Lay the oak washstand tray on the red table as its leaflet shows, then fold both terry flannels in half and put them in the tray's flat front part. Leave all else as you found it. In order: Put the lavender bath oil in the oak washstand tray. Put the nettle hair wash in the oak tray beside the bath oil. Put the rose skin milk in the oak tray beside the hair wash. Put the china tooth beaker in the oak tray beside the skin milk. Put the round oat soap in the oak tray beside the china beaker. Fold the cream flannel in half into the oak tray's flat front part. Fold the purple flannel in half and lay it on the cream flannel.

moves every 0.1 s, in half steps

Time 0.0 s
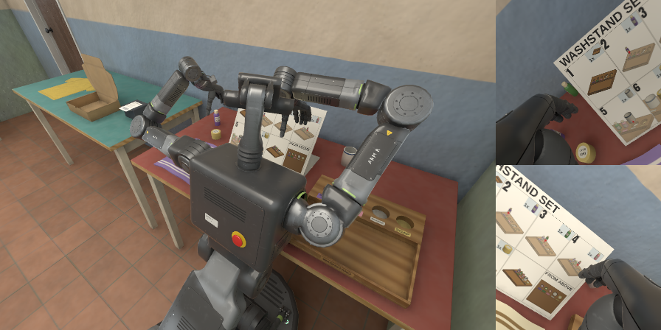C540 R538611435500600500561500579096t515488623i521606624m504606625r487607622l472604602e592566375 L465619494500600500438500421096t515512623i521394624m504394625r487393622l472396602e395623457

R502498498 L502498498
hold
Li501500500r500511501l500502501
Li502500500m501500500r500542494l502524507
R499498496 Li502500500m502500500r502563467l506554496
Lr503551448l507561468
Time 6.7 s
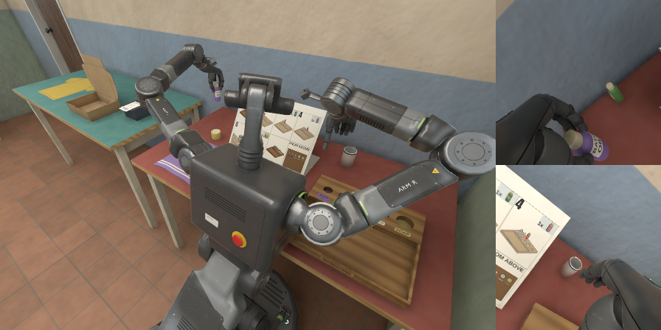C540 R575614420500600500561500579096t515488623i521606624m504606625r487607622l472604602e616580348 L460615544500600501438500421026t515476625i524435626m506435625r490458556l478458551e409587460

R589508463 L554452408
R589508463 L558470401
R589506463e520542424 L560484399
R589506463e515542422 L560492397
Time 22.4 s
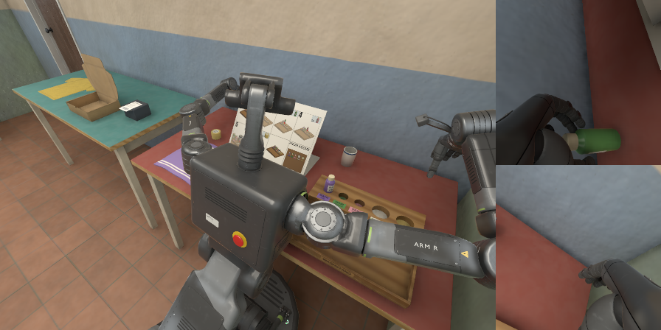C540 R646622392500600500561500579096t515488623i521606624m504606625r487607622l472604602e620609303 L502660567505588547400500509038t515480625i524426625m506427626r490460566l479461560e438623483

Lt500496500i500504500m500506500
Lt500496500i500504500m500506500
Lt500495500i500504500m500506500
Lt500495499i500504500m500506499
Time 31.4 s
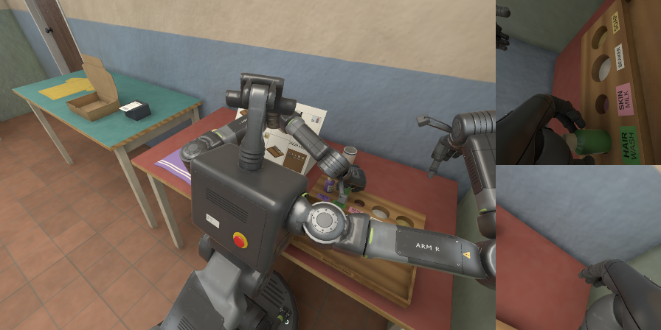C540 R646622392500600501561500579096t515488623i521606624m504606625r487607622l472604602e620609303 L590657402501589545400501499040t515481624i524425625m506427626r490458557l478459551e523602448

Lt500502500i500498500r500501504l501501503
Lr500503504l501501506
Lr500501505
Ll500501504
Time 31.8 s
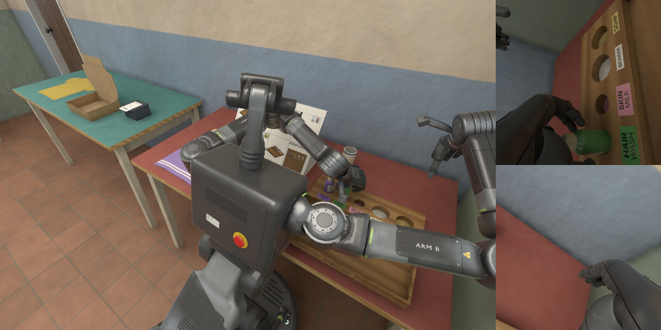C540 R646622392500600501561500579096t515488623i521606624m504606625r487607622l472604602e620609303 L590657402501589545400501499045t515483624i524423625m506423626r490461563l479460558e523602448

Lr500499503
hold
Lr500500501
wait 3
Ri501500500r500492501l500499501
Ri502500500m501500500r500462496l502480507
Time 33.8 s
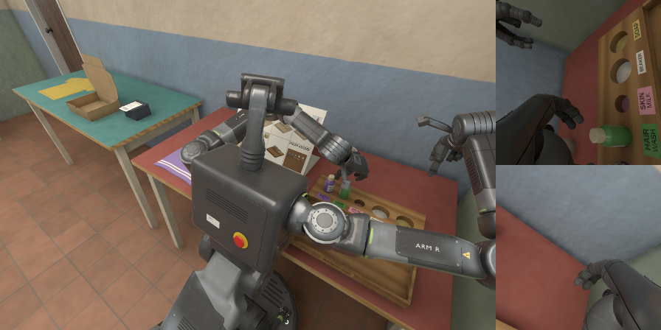C540 R646622392500600501561500579071t515503624i524588625m506591625r490541566l478538560e620609304 L587642404500590543400502495057t515489624i524417625m506417626r490460566l478461559e519591449

R444506519t500504500i500498500m500498500l501501499 L434428556495490497500e421418536
R427508526t500513500i499494500m500494500r500500498l501501498 L425450563493488497500e423458549
R416512532t500502500i500499500m500499500r500499500l501500500 L426468565491484497500
R409514536t500499500i500502500m500499500r500500501 L431480562487476496500
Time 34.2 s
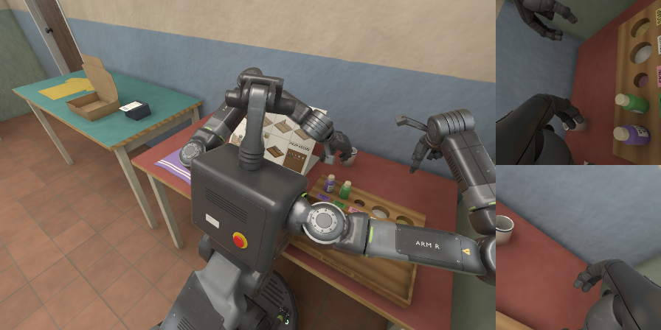C540 R633624397500600501561499579058t515511624i523584626m506586625r490540565l479539559e621607306 L573631416499592539401504486057t515489624i524417625m506417626r490460566l478461559e502580459

R404516534r500500501l500500501 L431490562487470494500
R400516535 L426494565487470494500
R401514537e508474549 L419496570489474496500e412510553
R401514537e507468556 L413496573489478496500e399512549
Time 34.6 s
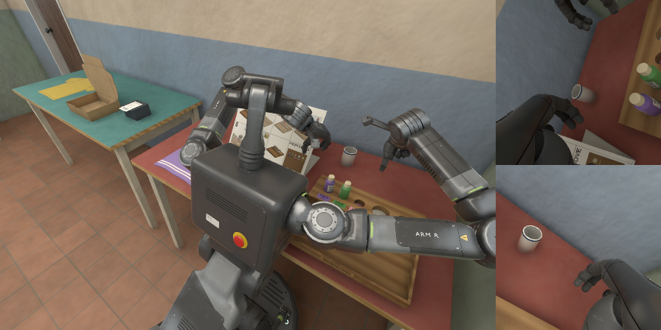C540 R613628404500600501561499579065t515507624i524587625m506587625r490540566l479539560e623604314 L558630429496596529406506467057t515489624i524417625m506417626r490460566l478461559e487582469

R401514537 L411496576491480495500e392520546
R400514535 L413496575491482495500e387526539
R403514537 L415498575491482497500e382528532
R403514537 L413498575491482497500
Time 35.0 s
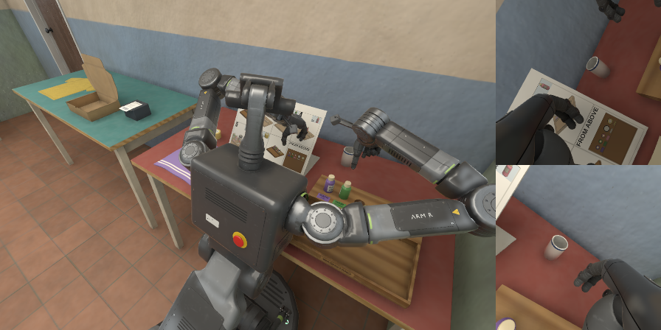C540 R594631412500600501561499579065t515507624i524587625m506587625r490540566l479539560e624597328 L541630445496597522411507454057t515489624i524417625m506417626r490460566l478461559e463587478

R401514537 L411498576491480497500
R400516535 L411500576489480498500
R403516537 L415498573489478496500
R403516537e459464608 L424498565487474494500
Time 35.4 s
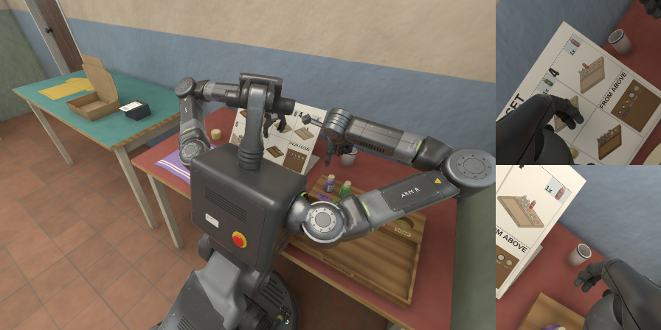C540 R574635420500600500561500579065t515507624i524587625m506587625r490540566l479539560e620590350 L523630460496599514419505442057t515489624i524417625m506417626r490460566l478461559e438596479

R404514534 L429498561487470494500
R404514534 L431498560487472494500
R402516535 L429502563489476496500
R402516535 L424506566493484497500
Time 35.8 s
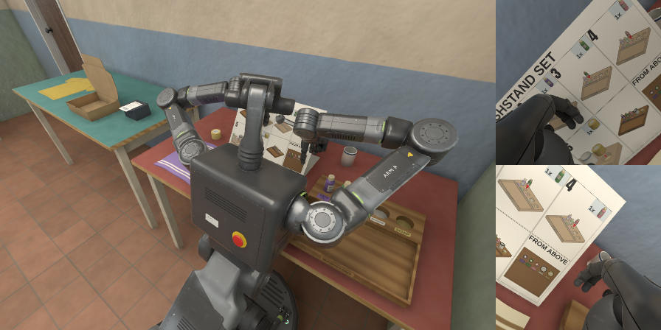C540 R554638427500600500561500579065t515507624i524587625m506587625r490540566l479539560e609584371 L509630473499600504432502427057t515489624i524417625m506417626r490460566l478461559e420605474

R404516534e424482590 L429512561496488499500
R404514534 L443518546495488497500
R404514532 L464518528496490499500
R410514531 L486510511498494500500
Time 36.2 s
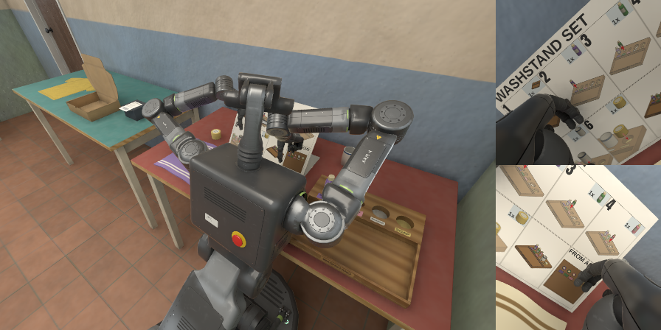C540 R534642435500600500561500579065t515507624i524587625m506587625r490540566l479539560e593581389 L497634483500600500438500422057t515489624i524417625m506417626r490460566l478461559e407612467

R416514530
R427512526
R450508516
R477502506
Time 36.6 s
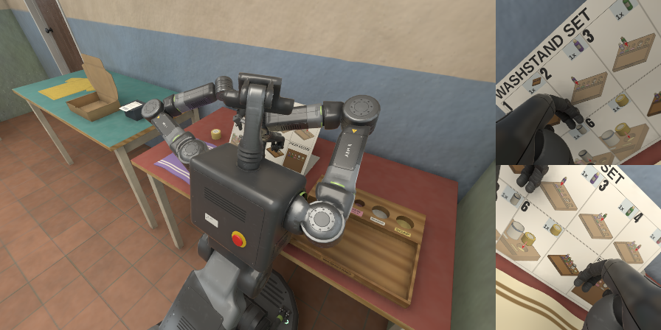C540 R519644441500600500561500579065t515507624i524587625m506587625r490540566l479539560e579583399 L496635483500600500439500421057t515489624i524417625m506417626r490460566l478461559e407612467

R496498499
hold
hold
hold
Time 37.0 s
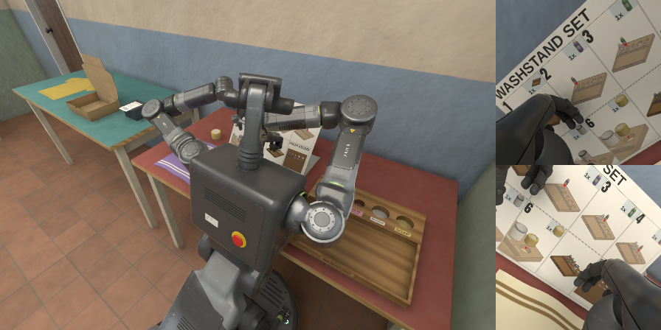C540 R519645441500600500561500579065t515507624i524587625m506587625r490540566l479539560e578583399 L497634483500600500439500421057t515489624i524417625m506417626r490460566l478461559e407612467

hold
R501498496
R503498495 L503496495
hold
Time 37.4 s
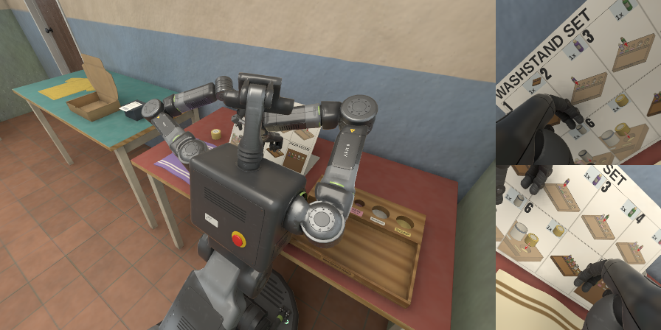C540 R519645441500600500561500579065t515507624i524587625m506587625r490540566l479539560e579583399 L496634483500600500439500421057t515489624i524417625m506417626r490460566l478461559e407612467

hold
L500498498
hold
hold
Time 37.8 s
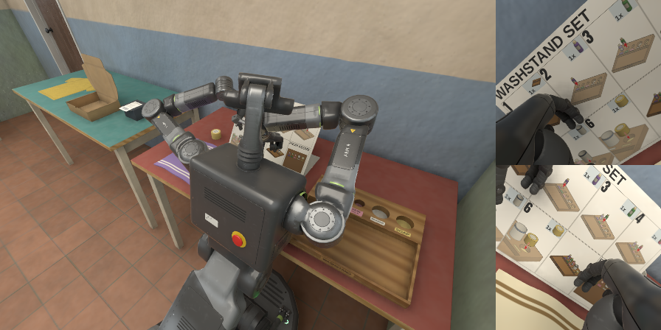C540 R519645441500600500561500579065t515507624i524587625m506587625r490540566l479539560e579583399 L497634483500600500439500421057t515489624i524417625m506417626r490460566l478461559e407612467

B497506498
B491517495
B483530491
L489498498500500498500 B478540488
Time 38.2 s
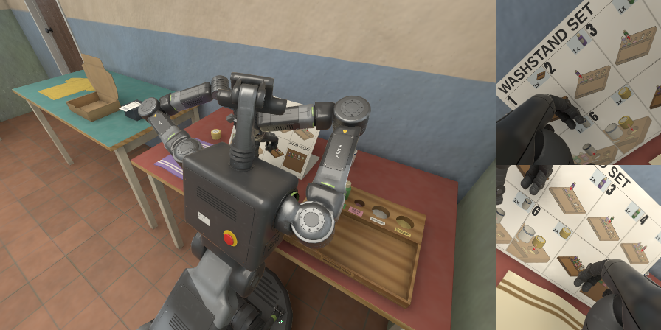C540 R512645441499600501563500578065t515507624i524587625m506587625r490540566l479539560e572583399 L490634484499600500437500422057t515489624i524417625m506417626r490460566l478461559e401612469

B474548485
L498498500 B471555483
B469557482
B470555483
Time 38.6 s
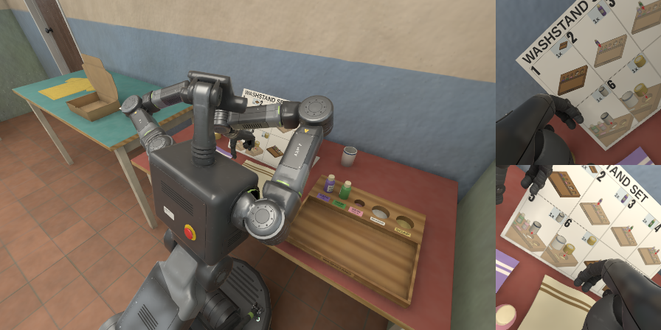C540 R489645445500600500566500575065t515507624i524587625m506587625r490540566l479539560e549583400 L470634489500600500433500425057t515489624i524417625m506417626r490460566l478461559e382612478

B473550484
B476544486
B480536489
B486525493
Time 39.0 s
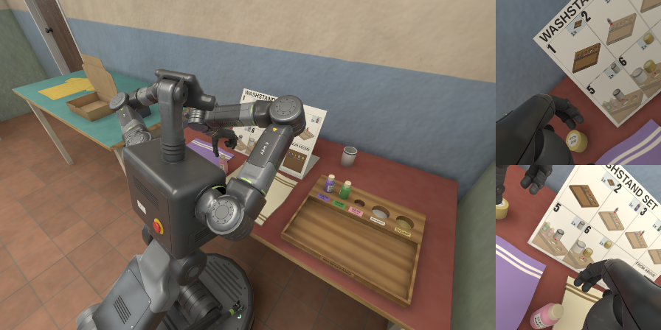C540 R473645448500600500569500572065t515507624i524587625m506587625r490540566l479539560e530583400 L455634493500600500431500428057t515489624i524417625m506417626r490460566l478461559e367612486

B494512496
hold
hold
hold
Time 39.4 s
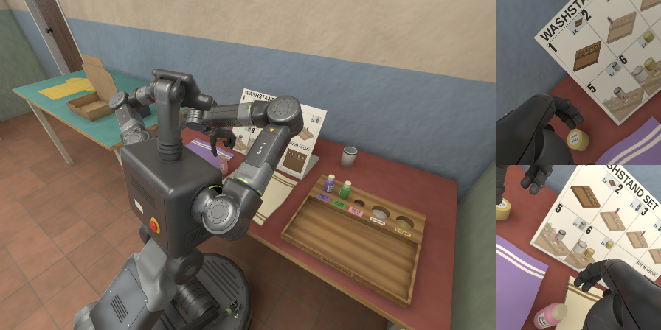C540 R473645448500600501570500572065t515507624i524587625m506587625r490540566l479539560e528583401 L456634493500600500430500428057t515489624i524417625m506417626r490460566l478461559e365611488

hold
hold
hold
hold
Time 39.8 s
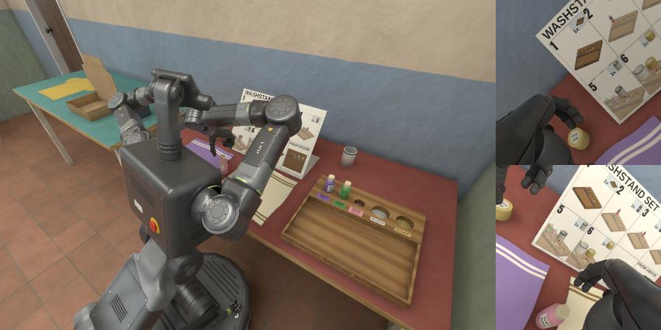C540 R472644449500600500569500572065t515507624i524587625m506587625r490540566l479539560e527583401 L454634493500600500430500428057t515489624i524417625m506417626r490460566l478461559e364612487

hold
hold
hold
R498502499t500504500i500497500m500496500
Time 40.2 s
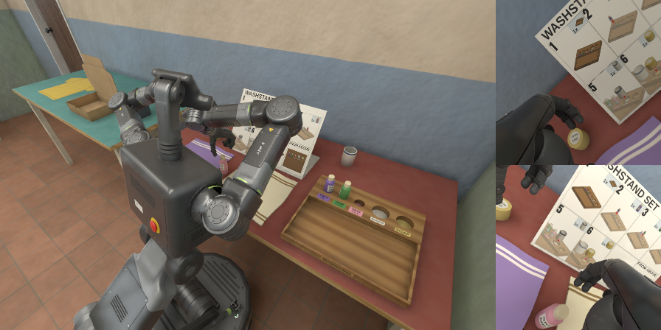C540 R472645449500600500569500572065t515507624i524587625m506587625r490540566l479539560e527583401 L455634493500600500430500428057t515489624i524417625m506417626r490460566l478461559e364612488

R498510499t500505500i500495500m500495500
R499526498t500505500m500495500
R499540496t500505500i500495500m500495500
R499552496t500504500i500495500m500495500
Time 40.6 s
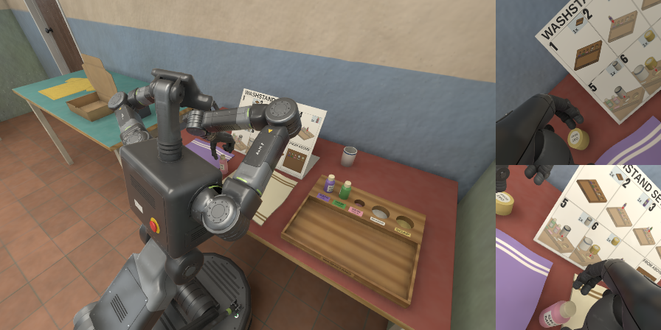C540 R472651449500600500569500572052t515513624i524581626m506580625r490540566l479539560e527585403 L455634493500600500430500428057t515489624i524417625m506417626r490460566l478461559e364612488

R499556498t500504500i500495500m500495500
R501548498t500504500i500495500m500495500e499536519
R501534498t500504500i500495500m500495500e504542515
R501518496t500504500i500495500m500495500e505534511
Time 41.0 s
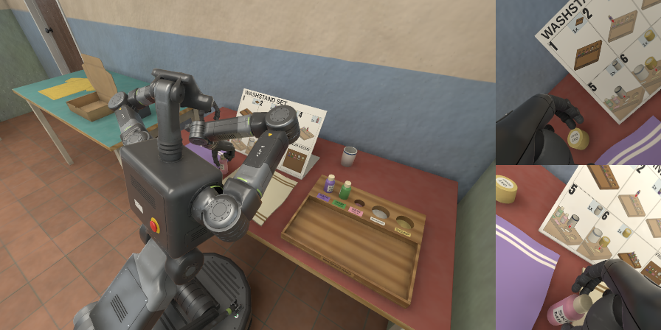C540 R472660449500600500569500572041t515518624i524574626m506574625r490540566l479539560e527592406 L455634494500600500430500428057t515489624i524417625m506417626r490460566l478461559e364612488

Rt500504500i500495500m500495500e502516506
Rt500504500i500495500m500495500
Rt500504500i500495500m500495500
Rt500504500i500494500m500495500
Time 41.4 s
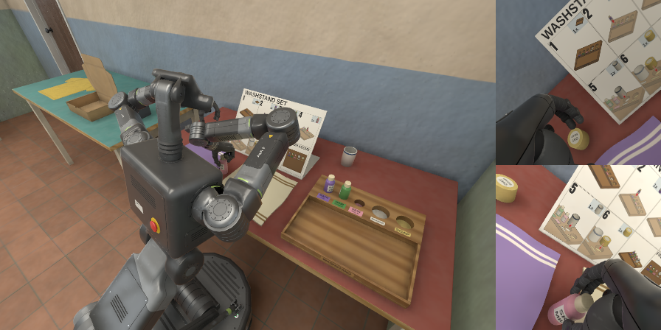C540 R472661449500600500569500572031t515522624i524569626m506568625r490540566l479539560e528594406 L455634493500600500430500428057t515489624i524417625m506417626r490460566l478461559e364612488

Rt500504500i500494500m500495500
Rt499500500i500499500m500495500
Rt500505499i500497499m500498499
Rt501514497i499494498m500496498r500500498l500500498
Rt502520495i499491498m500494497r500500497
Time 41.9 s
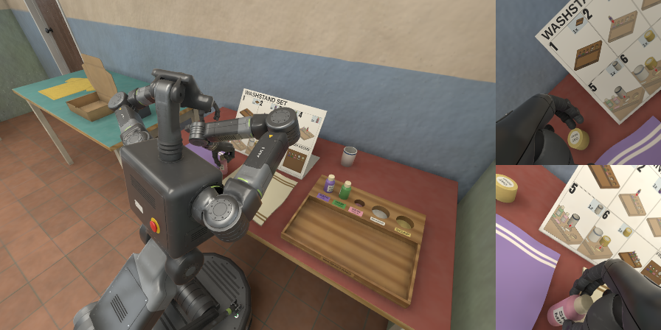C540 R472660449500600500569500572028t515523624i524566626m506565625r490540566l479539559e528594406 L455634493500600500430500428057t515489624i524417625m506417626r490460566l478461559e364612488

Rt501515496i499493498m500494497r500500497l501500497
Rt501515497i499491498m500493498r500500497
Rm500493497r500500497l501501497
R499486498t501516496m500492497r500500497
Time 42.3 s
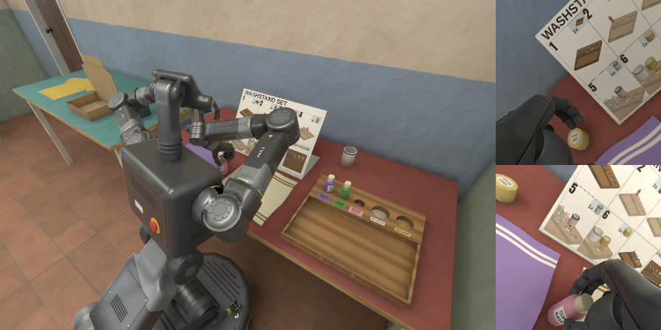C540 R472661449500600500569500572026t515524624i524566626m506565625r490540562l479539556e528594406 L455634493500600500430500428057t515489624i524417625m506417626r490460566l478461559e364612488

R499464498t502517496r500500497l500500498
R501436498r500501497l500500498e500466485
R505412496t502518495i498491497l500500498e495426466
R510396493t502520495i498490497m500492497r500501498l500501498e491396446
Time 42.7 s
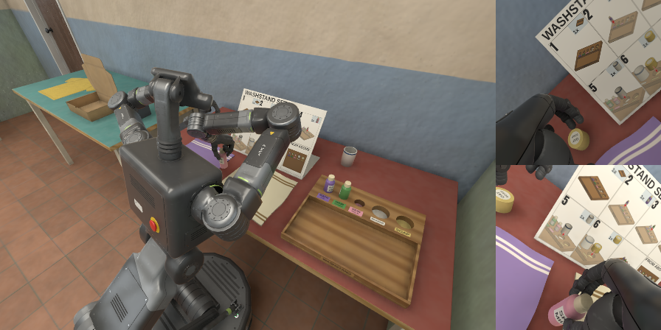C540 R472649449500600501570500572026t515524624i524566626m506565625r490541558l479540553e528586403 L455634493500600500430500428057t515489624i524417625m506417626r490460566l478461559e364611487

R521392488t503521494i498489496m500491496r500501498l500501498e495396431
R538390481i498489497e511414422
R556400472r499501499l500501499e531444420
R574416467t502521494m499491497r499501499
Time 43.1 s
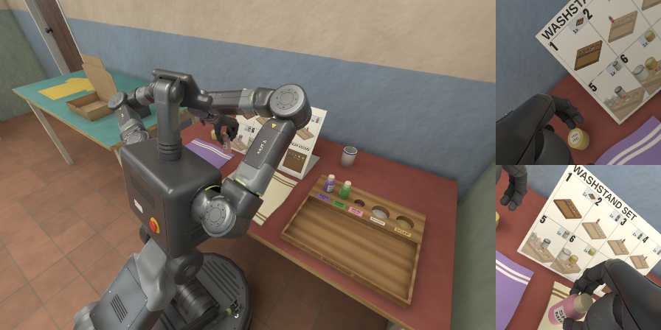C540 R479628446500600501570499572026t516525624i524566626m506565625r490542556l478541551e530569387 L454634493500600500430500428057t515489624i524417625m506417626r490460566l478461559e364612488

R589438460
R600456455
R603474454
R607486451
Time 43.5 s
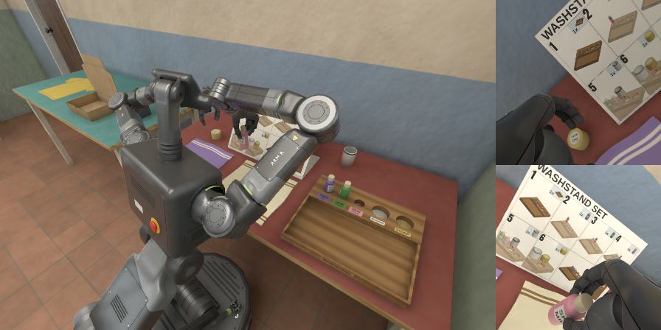C540 R499619437500600501569500572025t516525624i524566626m505565625r490542556l478542551e545571370 L455634493500600500430500428057t515489624i524417625m506417626r490460566l478461559e364612487

R607492451e559532408
R607496451e554536404
R607498453e548542405
R607500453e540548408
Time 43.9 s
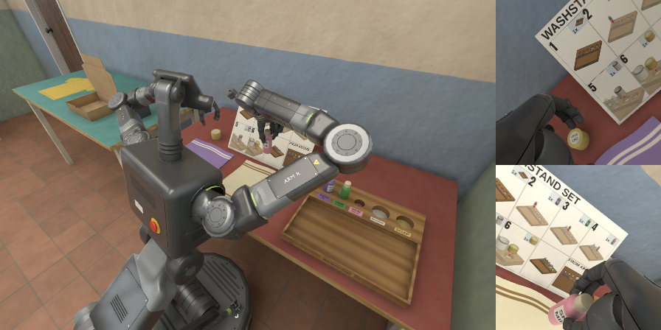C540 R521618428500600501569500572025t516525624i524566626m505565625r490542556l478542551e557579351 L455634493500600500430500428057t515489624i524417625m506417626r490460566l478461559e364612487

R607498453e532548408
R607498451e524550410
R607496451
R607498451
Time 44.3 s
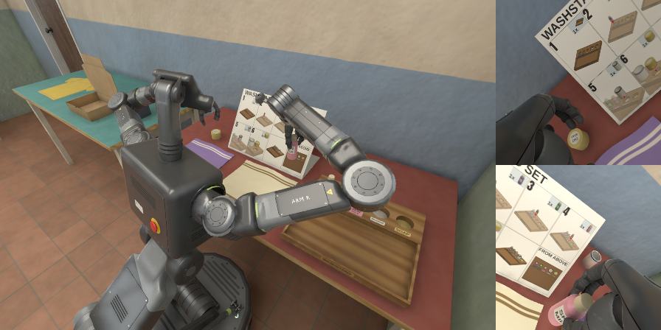C540 R543618419500600501569500572025t516525624i524566626m505565625r490542556l478542551e562589332 L455634493500600500430500428057t515489624i524417625m506417626r490460566l478461559e364612487

R609498452
R607498453
R607498453
R607500451
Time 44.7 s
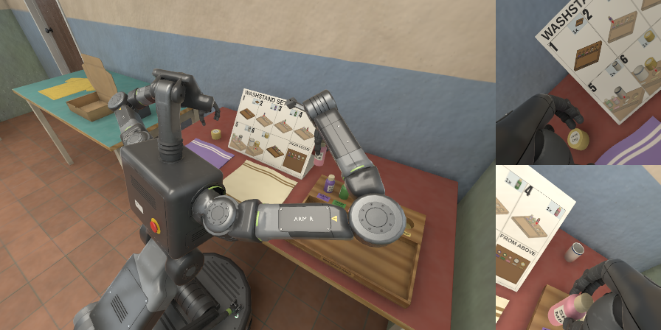C540 R565618409499600501569500572025t516525624i524566626m505565625r490542556l478542551e563598319 L455634493500600500430500428057t515489624i524417625m506417626r490460566l478461559e364612487

R607504451
R603512454
R603526454t501520495r500501500
R592544459e491524467
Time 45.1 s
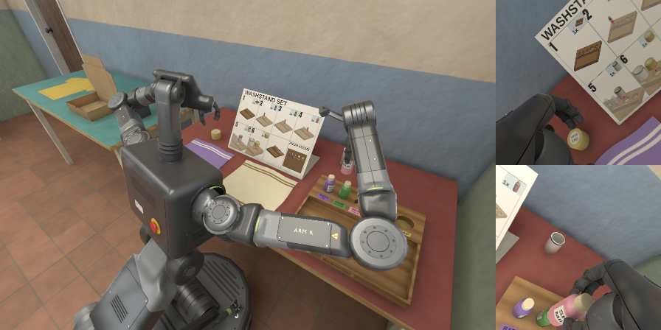C540 R587621400499600500569500572026t516525624i524566626m505565625r490543556l478542551e562605311 L455634493500600500430500428057t515489624i524417625m506417626r490460566l478461559e364612487

R583562462
R563578472
R542592480
R522586490
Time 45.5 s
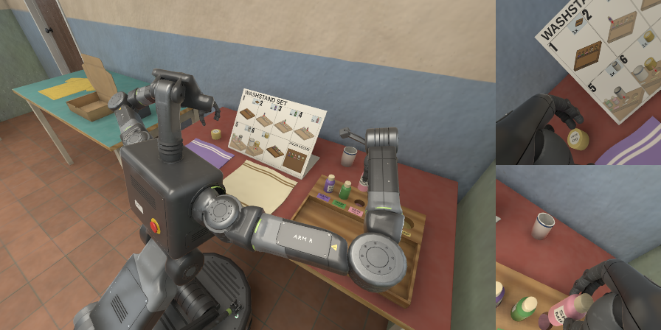C540 R601637394499600500569500572026t515525624i524566626m505565625r490543556l478542551e560611305 L455634493500600500430500428057t515489624i524417625m506417626r490460566l478461559e364612487

R507572496
R498544499
R496520499
hold
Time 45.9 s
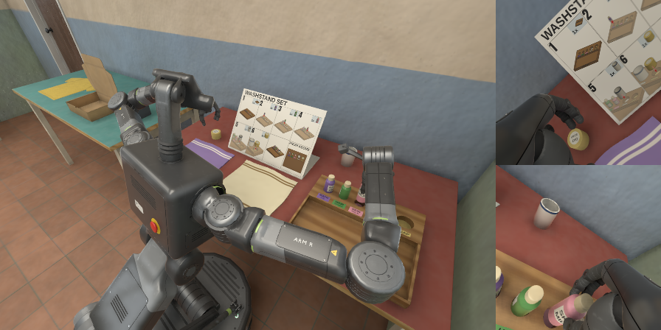C540 R602648393500600500569500572026t515525624i524566626m505565625r490543556l478542551e559614303 L455634493500600500430500428057t515489624i524417625m506417626r490460566l478461559e364612487

hold
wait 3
R496494501
hold
hold
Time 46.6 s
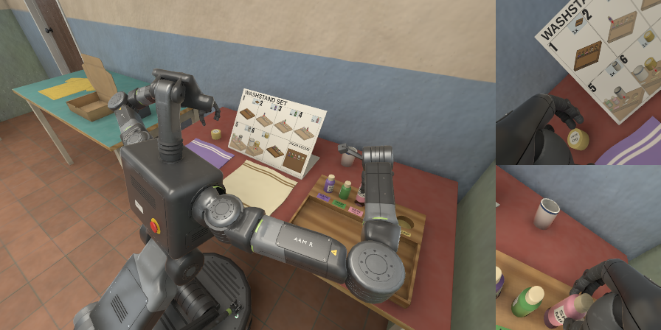C540 R602648394500600501570500572026t515525624i524566626m505565625r490543556l478542551e559614303 L455634493500600500430500428057t515489624i524417625m506417626r490460566l478461559e364612487

hold
R497506497
R496516495
R498520494
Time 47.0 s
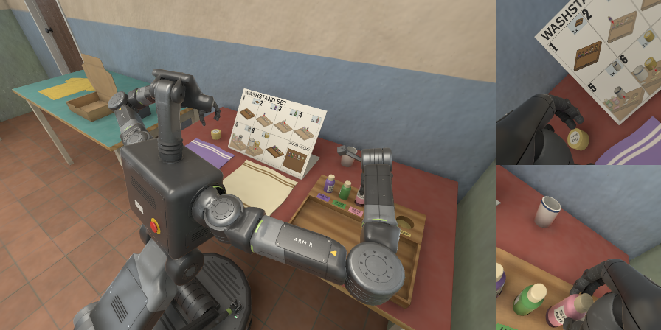C540 R601650393500600500569500572026t515525624i524566626m505565625r490543556l478542551e559615302 L455634493500600500430500428057t515489624i524417625m506417626r490460566l478461559e364612487

R499516498
R498516501
R498518499
R498518499
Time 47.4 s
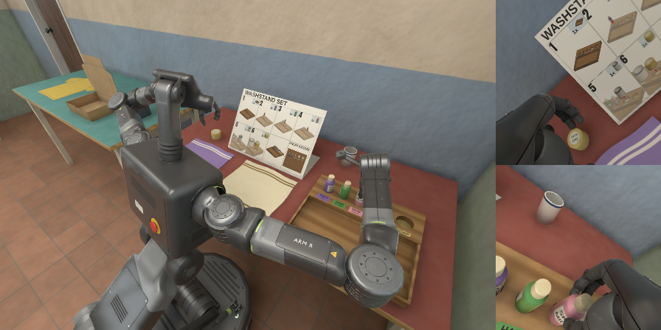C540 R601654393500600500569500572026t515525624i524566626m505565625r490543556l478542551e559616302 L455634493500600500430500428057t515489624i524417625m506417626r490460566l478461559e364612487

R499516498
R498512499
R498508499
hold
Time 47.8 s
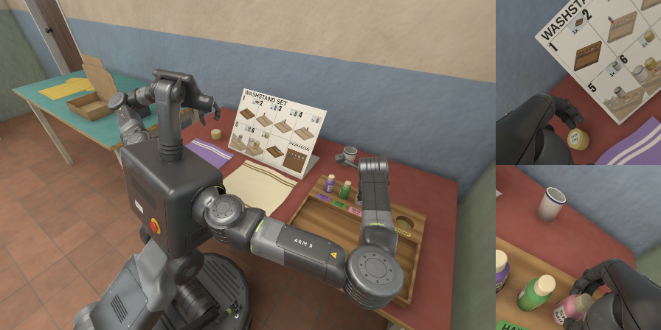C540 R601657393500600500569500572026t515525624i524566626m505565625r490543556l478542551e559616301 L455634493500600500430500428057t515489624i524417625m506417626r490460566l478461559e364612487

hold
hold
R499498498t500516496i499491498m500494498
Rt500505499i500497499m500498499
Rt500499500i500501500m500501500
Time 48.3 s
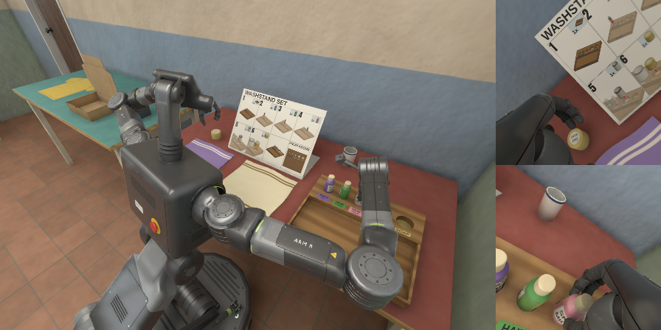C540 R602657393500600501569500572026t515524624i524566626m505565625r490543556l478542551e559617301 L455634493500600500430500428057t515489624i524417625m506417626r490460566l478461559e364612487

Rt501499500i500501500m500501500
Rt501499500i500502500m500502500
Rt500498500i500502500m500502500
Rt500495500i499507500m500507500r500499501l500499501
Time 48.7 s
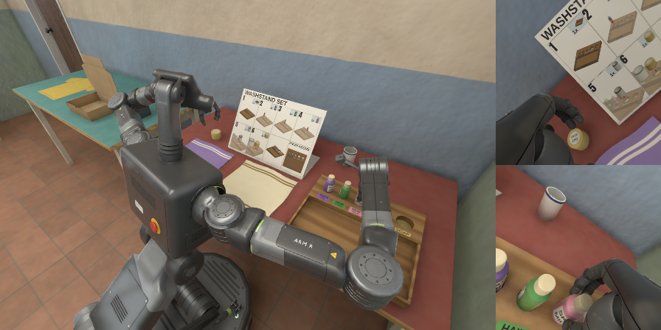C540 R602657393500600501569500572031t515522625i524569626m505568625r490543556l478542551e559617301 L455634493500600500430500428057t515489624i524417625m506417626r490460566l478461559e364612487

Rt500494500i500507500m500508500r500500503l500500503
Rt500497500r500499504l500499503
Rm501503500r500497505l501498506
Rt500501500r500498506
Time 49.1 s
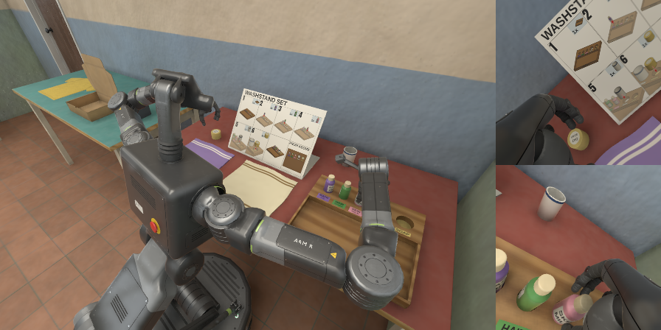C540 R602657393500600501569500572043t515517625i524575626m506575626r490542559l478541554e559617301 L455634493500600500430500428057t515489624i524417625m506417626r490460566l478461559e364612487

Rl500500503
Rr500501503l500500502
Rr500500502
hold
Rl501500501
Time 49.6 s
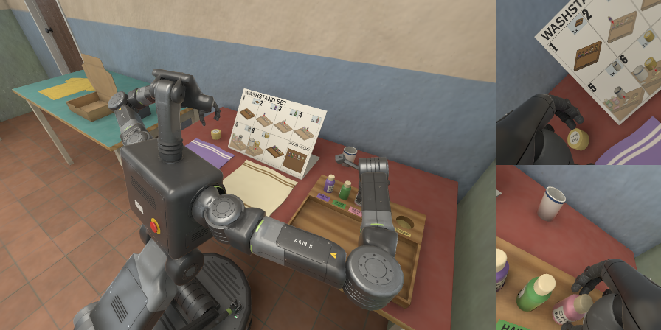C540 R602657393500600501569500572042t515518625i524576626m506575626r490540566l478539559e559617301 L455634493500600500430500428057t515489624i524417625m506417626r490460566l478461559e364612487

R498484501t500495500i500505500m500505500
R499460504500498500500t500490500i500510500m500510500
R502440522t500485500i500515500m500515500
R505430548500496500500t500486500i500513500m500513500e524470554
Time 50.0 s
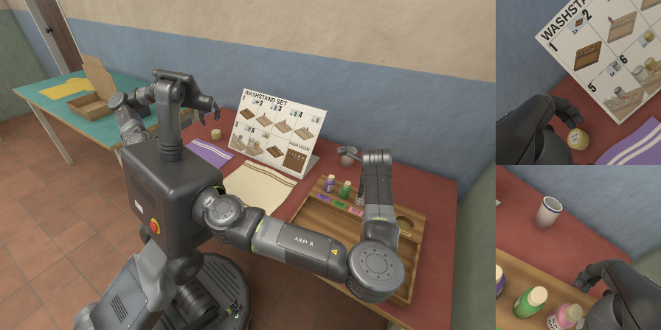C540 R602649396500600501569500573067t515506625i524588626m507588626r490540566l479539560e560615304 L455634493500600500430500428057t515489624i524417625m506417626r490460566l478461559e364612487

R510438578500494500500e531466579
R513454598500490500500e531468595
R517472612500488500500e529474608
R518480615499484498500e521478612
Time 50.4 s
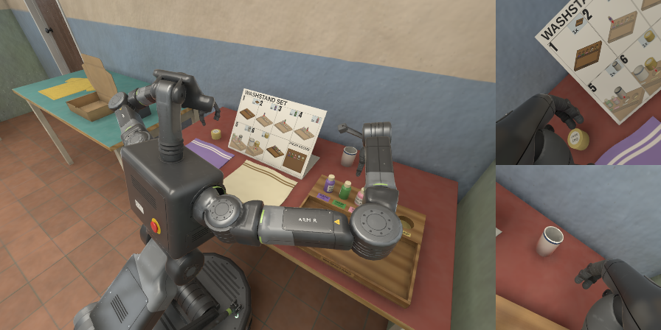C540 R605641417499600500563500577078t515500625i524593626m507593626r490540566l479539560e566609322 L455634493500600500430500428057t515489624i524417625m506417626r490460566l478461559e364612488

R518490613499484498500e513484613
R518496613501484498500
R518500615502484499500
R519506617502482499500
